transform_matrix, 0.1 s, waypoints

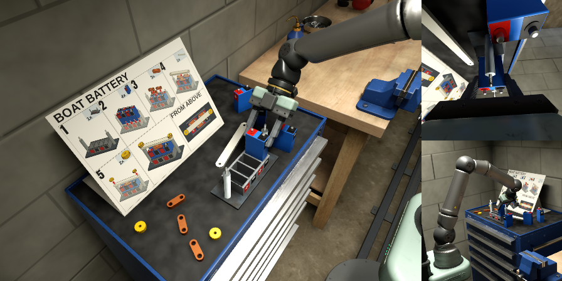R 526 146 1064, -1 67 -74, -100 -1 0, 56. Camera 269 608 1603, 47 -51 -72, -78 -63 -7
matrix: 0.013 -1.000 -0.008 0.526 -0.739 -0.014 0.673 0.146 -0.673 -0.003 -0.739 1.064; gripper: 0.056

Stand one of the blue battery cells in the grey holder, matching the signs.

matrix: 0.019 -1.000 0.004 0.526 -0.744 -0.011 0.668 0.147 -0.668 -0.016 -0.744 1.040; gripper: 0.046
